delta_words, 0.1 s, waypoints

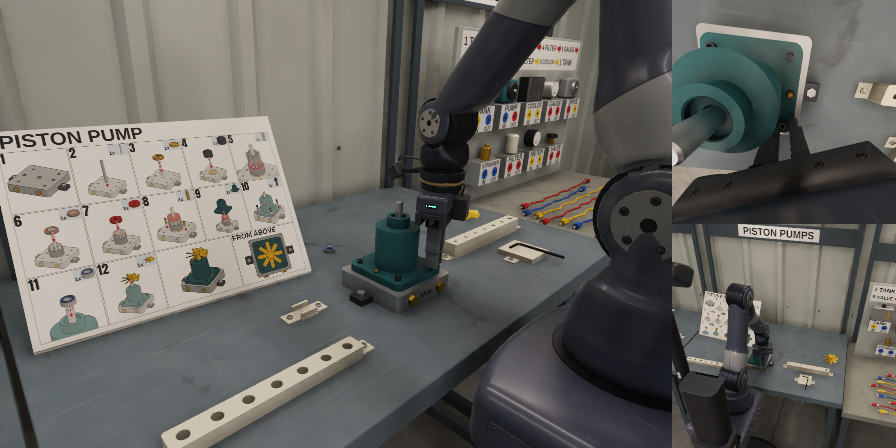R 166 297 651, 0 100 0, 44 0 90, 16. Base. Camera 352, 0 34 94, 100 -1 0

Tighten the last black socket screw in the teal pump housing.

R away 2 ccw 25 close 3 B500500500
